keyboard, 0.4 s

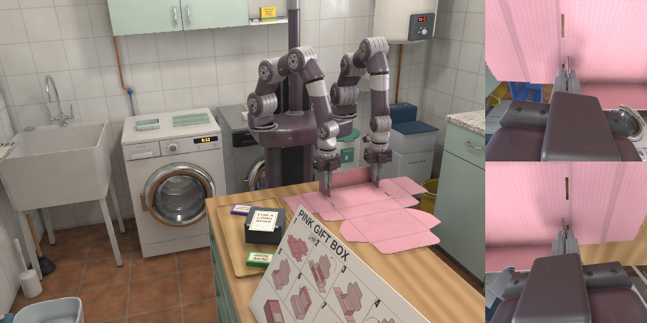R 283 695 1351, 0 100 -1, -93 0 -37, 6. L 490 697 1400, 0 100 1, -100 0 -6, 7. Base. Camera 746, -2 39 92, 100 6 0

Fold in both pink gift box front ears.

R> d18 f1 w30 q29 x6 L> a25 f1 w19 e30 x7
